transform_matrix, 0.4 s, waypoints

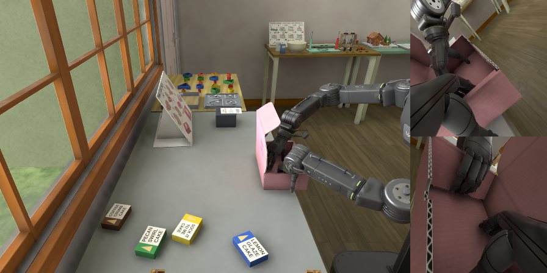R 576 -138 13, 3 2 -100, 69 72 3, 81, tips 13 -11 102, 17 89 104, 3 90 105, -11 90 103, -24 88 86. L 553 14 27, -1 0 -100, 0 100 0, 66, tips 13 0 105, 18 -79 106, 4 -78 106, -10 -79 103, -23 -80 90. Base. Camera 825 894 706, 5 -88 -48, -100 -4 -2
right matrix: -0.719 0.695 0.028 0.576 0.695 0.719 0.019 -0.138 -0.007 0.033 -0.999 0.013; gripper: 0.081; thumb: 0.013 -0.011 0.102; index: 0.017 0.089 0.104; middle: 0.003 0.090 0.105; ring: -0.011 0.090 0.103; little: -0.024 0.088 0.086
left matrix: -1.000 -0.002 -0.007 0.553 -0.002 1.000 -0.001 0.014 0.007 0.000 -1.000 0.027; gripper: 0.066; thumb: 0.013 0.000 0.105; index: 0.018 -0.079 0.106; middle: 0.004 -0.078 0.106; ring: -0.010 -0.079 0.103; little: -0.023 -0.080 0.090
base: 0.000 0.000 0.000

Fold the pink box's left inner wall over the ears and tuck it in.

right matrix: -0.718 0.696 0.015 0.575 0.696 0.718 0.014 -0.138 -0.001 0.021 -1.000 0.000; gripper: 0.073; thumb: 0.015 -0.006 0.103; middle: 0.004 0.083 0.107; little: -0.023 0.088 0.085
left matrix: -1.000 -0.008 -0.001 0.568 -0.008 1.000 0.004 0.019 0.001 0.004 -1.000 0.020; gripper: 0.065; middle: 0.002 -0.076 0.105
